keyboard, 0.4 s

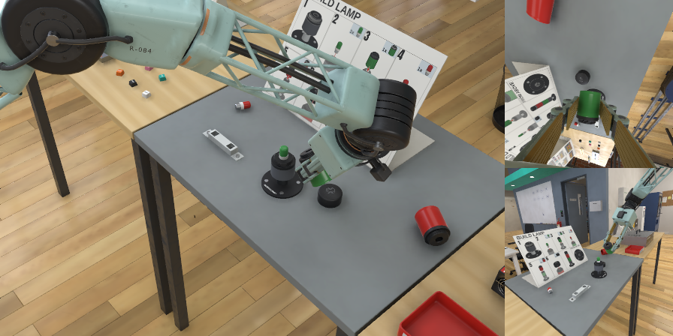R 135 860 909, -18 82 55, -83 17 -53, 52. Base. Camera 1009, 0 69 72, 100 0 0

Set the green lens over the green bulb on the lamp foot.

> a32 r12 w41 i16 e8 j12 x8
